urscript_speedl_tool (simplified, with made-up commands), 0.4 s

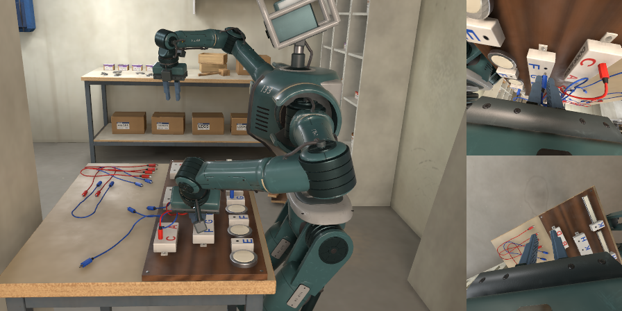R -209 294 1541, 5 96 26, 98 0 -20, 26. L -75 493 980, 1 79 61, -100 -1 3, 11. Base. Camera 1432, 1 31 95, 100 -3 0

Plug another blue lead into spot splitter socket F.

right: speedl(in_tool([0.000, 0.000, 0.000, 0.00, 0.00, 0.00]), a=5)
right: rq_move(194)
left: speedl(in_tool([0.014, 0.000, 0.018, 0.00, 0.00, 0.00]), a=5)
left: rq_move(238)
set_base([0.000, 0.000, 0.000])
